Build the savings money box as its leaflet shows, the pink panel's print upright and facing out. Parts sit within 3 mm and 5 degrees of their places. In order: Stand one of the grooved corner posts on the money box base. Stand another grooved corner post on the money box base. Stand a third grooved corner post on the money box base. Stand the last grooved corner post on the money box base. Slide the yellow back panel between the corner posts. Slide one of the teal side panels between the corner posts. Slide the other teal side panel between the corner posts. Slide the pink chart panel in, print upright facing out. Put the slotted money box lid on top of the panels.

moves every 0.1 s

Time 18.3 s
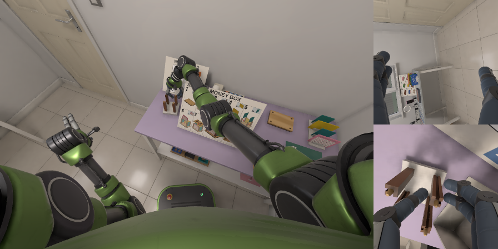C561 R482675400500600500598500521021t500481646i512521647m488518647e528613322 L371651327443544569528590466126t500575645i512426647m488426647e446655239 E496561

Rt500507500m500494499
Rt500505499m500494498
Rm500494499
Rt500504499m500494499
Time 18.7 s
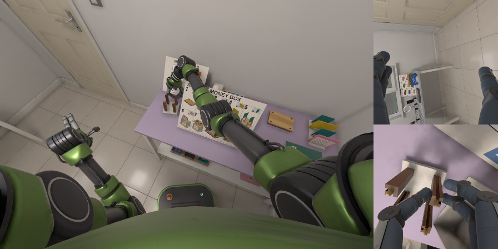C561 R482675400500600500598500521014t500486646i512521647m488513646e528613322 L371651327443544569528590466126t500575645i512426647m488426647e446655239 E496561

Rt500506498
Rt500507498
Rt500508497
Rt500509497
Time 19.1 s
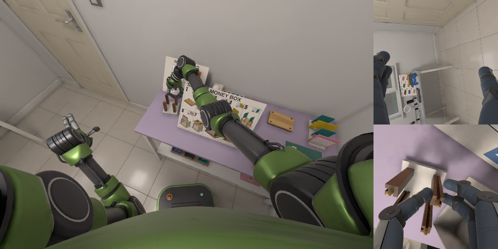C561 R482675400500600500598500521013t500487646i512521647m488514647e528613322 L371651327443544569528590466126t500575645i512426647m488426647e446655239 E496561

hold
hold
R501495499
R501491499
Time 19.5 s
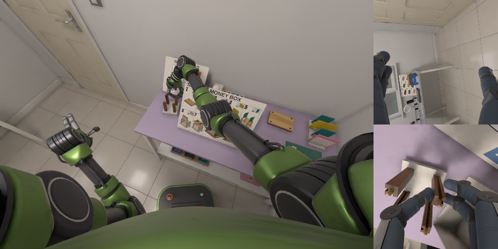C561 R482675400500600500598500522011t500489645i512521647m488515648e528613322 L371651327443544569528590466126t500575645i512426647m488426647e446655239 E496561

R501487499
R501485498
R501485498
R501486498
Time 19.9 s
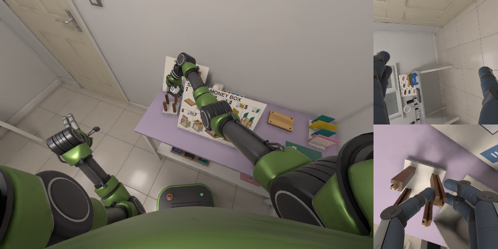C561 R482671400500600501598500521011t500490645i512521647m488516648e528613322 L371651327443544569528590466126t500575645i512426647m488426647e446655239 E496561

hold
R501495499
hold
hold
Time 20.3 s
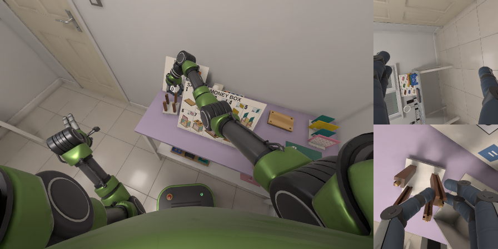C561 R482669400500600500598500521011t500490645i512521647m488516648e528613322 L371651327443544569528590466126t500575645i512426647m488426647e446655239 E496561

hold
R503490505
R507481512500502500500
R516468520500504500500
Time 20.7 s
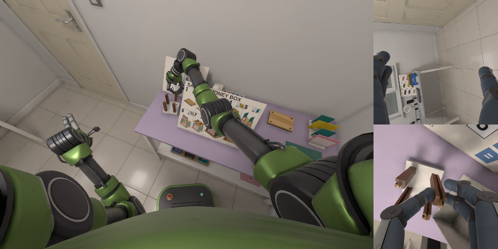C561 R483666403500600500598500521011t500490645i512521647m488516648e528611323 L371651327443544569528590466126t500575645i512426647m488426647e446655239 E496561

R526460526500506500500
R537452529500509500500
R547448530500512499500
R559451523500516499500
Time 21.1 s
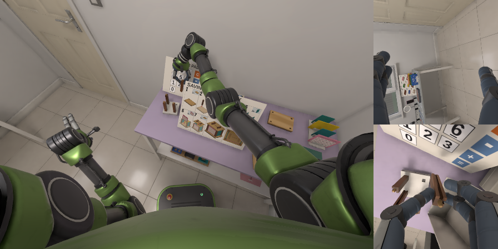C561 R495651412500600500599500510011t500490645i512521647m488516648e533603329 L371651327443544569528590466126t500575645i512426647m488426647e446655239 E496561

R569458514500519499500
R576469502499521499500
R580477492499523499500
R582484485499524498500
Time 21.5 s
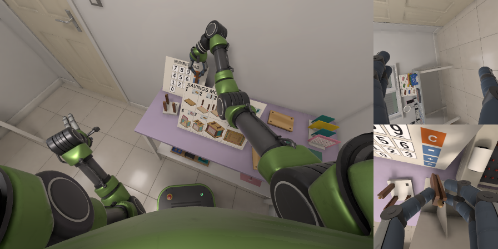C561 R519641413501600499599499487011t500490645i512521647m488516648e543607329 L371651327443544569528590466126t500575645i512426647m488426647e446655238 E496561

R582490479499526498500
R582494476498527498500
R581496474498528499500
R581497474498528499500
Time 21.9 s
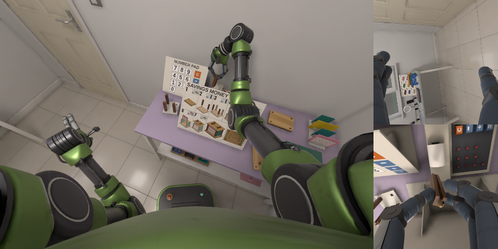C561 R545639406502600497590497457011t500490645i512521647m488516648e556618323 L371651327443544569528590466126t500575645i512426647m488426647e446655239 E496561

R581497474498529498500
R580497474498530498500
R580497474498530498500
R580499474498530499500
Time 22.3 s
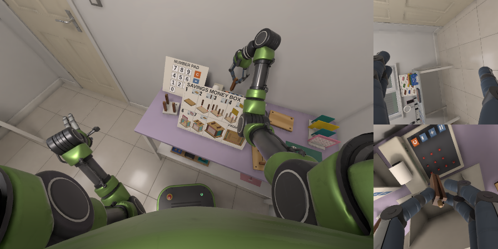C561 R571638398502600495571495430011t500490645i512521647m488516648e566625316 L371651327443544569528590466126t500575645i512426647m488426647e446655239 E496561

R581501475498530499500
R581504475498530500500
R581508477498530500500
R580514478498529500500
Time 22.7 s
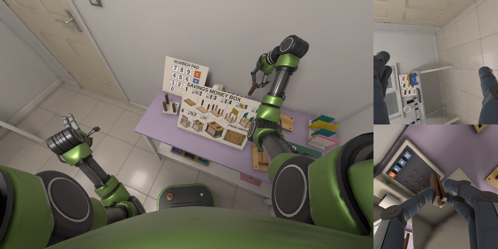C561 R598640390499600492544493410011t500490645i512521647m488516648e577627311 L371651328443544569528590466126t500575645i512426647m488426647e445655239 E496561

R579521480498528500500
R576530483498527499500
R573538485498525499500
R569544489498522499500
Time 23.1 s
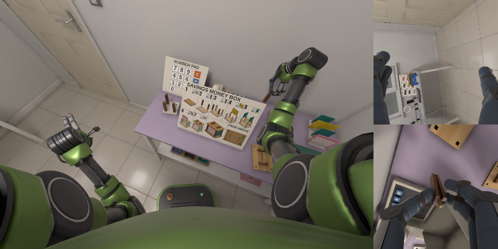C561 R622650385496599490515491402011t500490645i512521647m488516648e586628306 L371650328443544569528590466126t500575645i512426647m488426647e445655239 E496561

R565548491499520500500
R558547494500516500500
R550545496500512499500
R538537499500507499500
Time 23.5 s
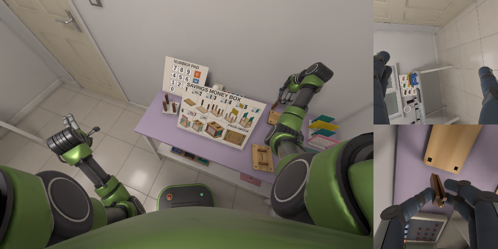C561 R641665383494599490497489401011t500490645i512521647m488516648e593626303 L371650328442544569528590466126t500575645i512426647m488426647e445655239 E496561

R528529500500504499500
R516518501501502499500
hold
hold
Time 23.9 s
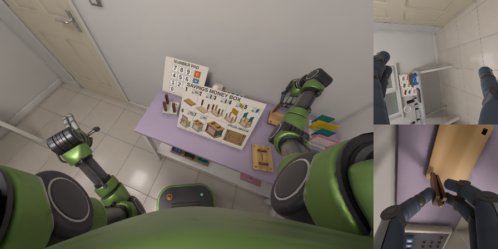C561 R647672384494599490495490401011t500490645i512521647m488516648e597624304 L371650328442544569528590466126t500575645i512426647m488426647e445655239 E496561

hold
hold
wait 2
R498498499
R497498500
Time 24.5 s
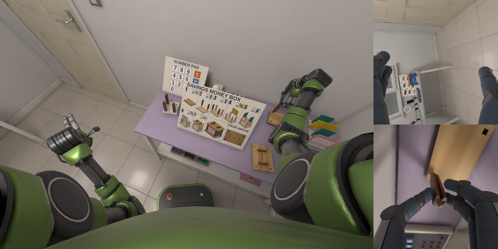C561 R647672384494599490495490401011t500490645i512521647m488516648e596624303 L371650328442544569528590466126t500575645i512426647m488426647e445655239 E496561

hold
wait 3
R499499499
R499501499
R500502500
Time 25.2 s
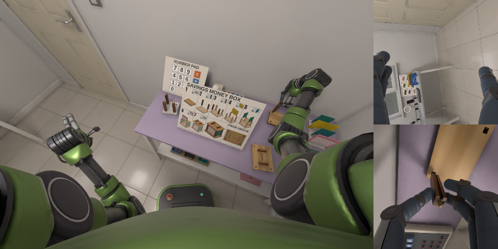C561 R646672384494599490495490401011t500490645i512521647m488516648e596624304 L371650328442544569528590466126t500575645i512426647m488426647e445655239 E496561

R500503500
R500504500
R499505500
R499506499
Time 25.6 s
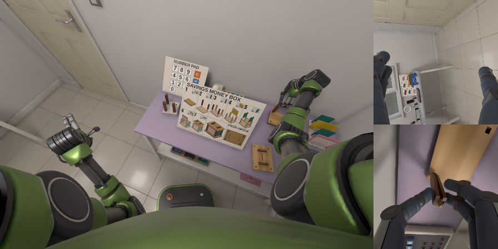C561 R647674384494599490495490401011t500490645i512521647m488516648e596624304 L371650328442544569528590466126t500575645i512426647m488426647e445655239 E496561

R499506499
R499506499
R499506499
R499505499
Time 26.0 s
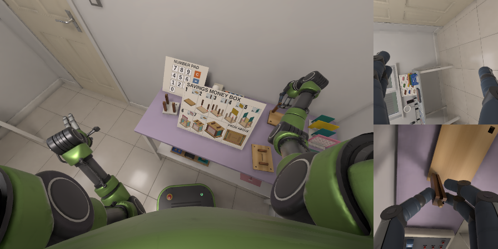C561 R647676384494599490495490401011t500490645i512521647m488516648e596624304 L371650328442544569528590466126t500575645i512426647m488426647e445655239 E496561

hold
hold
R499499499
hold
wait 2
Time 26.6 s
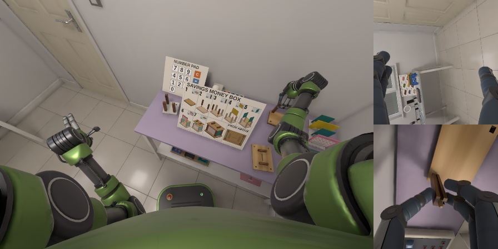C561 R646676384494599490495490401011t500491645i512521647m488516648e596624304 L371650328442544569528590466126t500575645i512426647m488426647e445655239 E496561

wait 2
Rt500498500m500494498
Rt500499500m500498499
Ri500501500m500501500
R499497499t500499500i500503500m500503500
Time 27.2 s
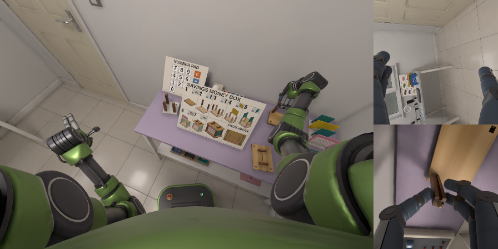C561 R646676384494599490495490401013t500488645i512521647m488516648e596624304 L371650328442544569528590466126t500575645i512426647m488426647e445655239 E496561

R498488498500499500500t500498500i500504500m500504500
R495476498t500495500i500505500m500505500
R488461498500498500500t500491500m500505499
R479451499500497500500t500492500i500500499m500502499
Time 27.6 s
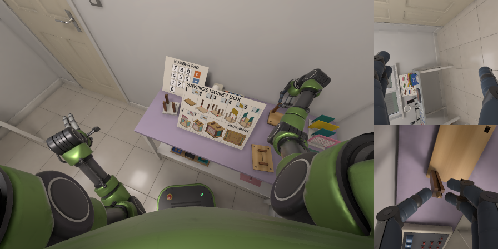C561 R645671384494599490496490401022t500484645i512525647m488521648e596624304 L371650328442544569528590466126t500575645i512426647m488426647e445655239 E496561

R464447502500495500500t500494500i500496499
R450449506500492500500
R436458510501490500500
R428467514501488500500i500498500m500499499
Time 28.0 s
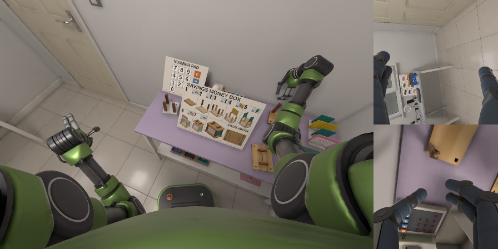C561 R631655386496599491503491400027t500478645i512522646m488522647e590626305 L371650328442544569528590466126t500575645i512426647m488426647e445655239 E496561

R422477516501487500500
R420484517501485500500
R420488518501485500500
R420490519501485500500
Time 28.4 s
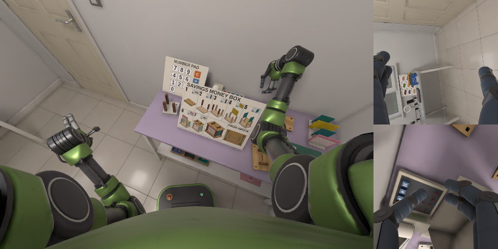C561 R606648392498600491519492402026t500478645i512521646m488521646e580629308 L371651328442544569528590466126t500575645i512426647m488426647e445655239 E496561

R420492519501485500500
R419493518501485500500
R419494518502485500500
R419495518502485501500
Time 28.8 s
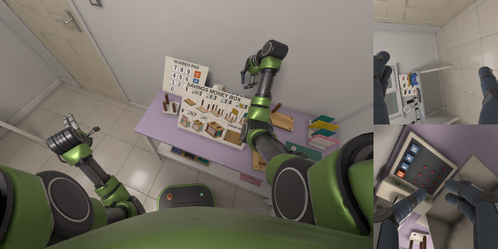C561 R580646398500600492535493407026t500478645i512521646m488521646e569629311 L371651328442544569528590466126t500575645i512426647m488426647e445655239 E496561

R419496519502486501500
R420497519502486501500
R420498519502486501500
R420499519502486501500
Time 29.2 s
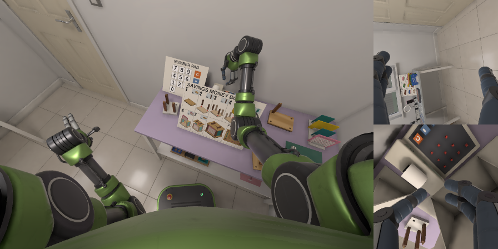C561 R554645405500600494550495413026t500478645i512521646m488521646e558627315 L371651328442544569528590466126t500575645i512426647m488426647e446655239 E496561

R420501518502486501500
R420502518502487500500
R419504515502487501500
R419505513502487501500
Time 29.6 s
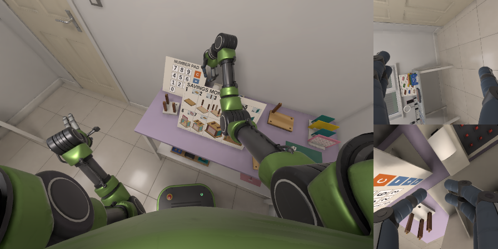C561 R528646411501600496562496422026t500478645i512521646m488521646e547622320 L371651327442544569528590466126t500575645i512426647m488426647e446655239 E496561

R419509508502487501500
R419512503502488501500
R421516495502488501500
R423520488502488501500
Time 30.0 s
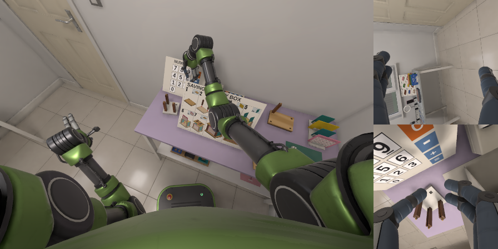C561 R502650413501600497573497431026t500478645i512521646m488521646e535616322 L371651327442544569528590466126t500575645i512426647m488426647e446655239 E496561

R426524480502488501500
R430528474502488501500
R438528471501489501500
R447526472501490501500
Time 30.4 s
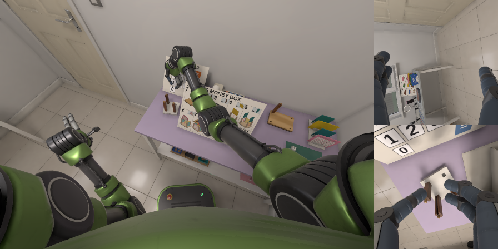C561 R478659406501600499581499442026t500478645i512521646m488521646e525617318 L371651327442544569528590466126t500575645i512426647m488426647e446655239 E496561

R460521475501492501500
R471518479500494501500
R484511486
R493505492
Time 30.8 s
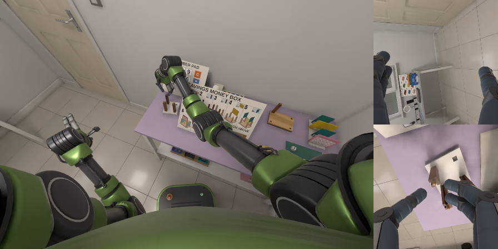C561 R467665400500600499586499448026t500478645i512521646m488521646e521619314 L371651327443544569528590466126t500575645i512426647m488426647e446655239 E496561

hold
hold
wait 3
R502499499
R503499499
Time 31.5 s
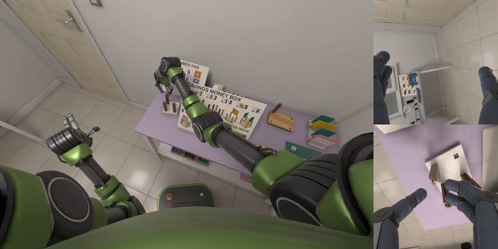C561 R466666399500600499586500449026t500478645i512521646m488521646e521620314 L371651327443544569528590466126t500575645i512426647m488426647e446655239 E496561

hold
hold
hold
R501506500501500500500
R501513500
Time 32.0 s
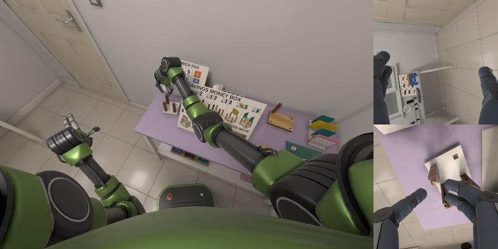C561 R467666399500600499586500448026t500478645i512521646m488521646e521620314 L371651327443544569528590466126t500575645i512426647m488426647e446655239 E496561

R501520501
R501521500
R501520500
R501516499
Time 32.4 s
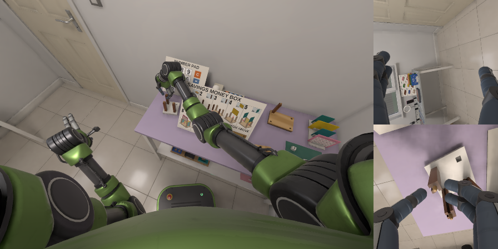C561 R467672399500600500586500449026t500478645i512521646m488521646e521620313 L371651327443544569528590466126t500575645i512426647m488426647e446655239 E496561

R501510499
hold
hold
hold
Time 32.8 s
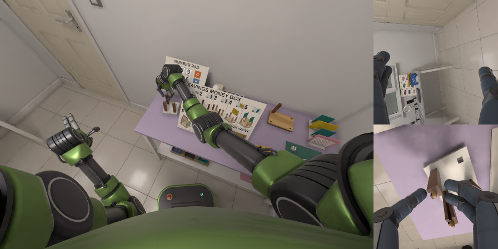C561 R467675399500600500586500449026t500478645i512521646m488521646e521620313 L371651327443544569528590466126t500575645i512426647m488426647e446655239 E496561

Rt500504501i500497501
Ri500496500
Rt500505501
Rt500506500i500495500
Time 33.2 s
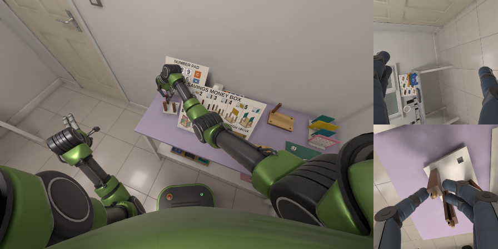C561 R467675399500600500586500449020t500482646i512518647m488521646e521620313 L371651327443544569528590466126t500575645i512426647m488426647e446655239 E496561

Rt500506499i500495499
Ri500495499
Ri500494499
Rt500503499
